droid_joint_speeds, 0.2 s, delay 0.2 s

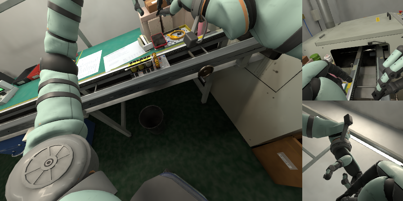R joints 115 23 -60 76 -135 8 -142, 607 268 1009, 24 85 -47, 16 44 88, 0, tips 13 33 104, 14 46 105, 6 38 53. L joints 94 87 -25 83 140 -99 56, 618 313 1020, -7 -51 -86, -98 21 -5, 46, tips 14 0 104, 12 -82 105, 5 -37 62. Torso joints 44. Camera 290 56 1101, 35 50 -79, 55 -79 -27

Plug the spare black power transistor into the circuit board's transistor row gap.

[0.00, 0.00, 0.00, 0.00, 0.00, 0.00, 0.00, 1.00, 0.000, 0.000, 0.000, 0.000, 0.000, 0.000, 0.000, 0.000, 0.000, 0.00, 0.00, 0.00, 0.00, 0.00, 0.00, 0.00, 0.25, 0.000, 0.000, 0.000, 0.000, 0.000, 0.000, 0.000, 0.000, 0.000, 0.000]
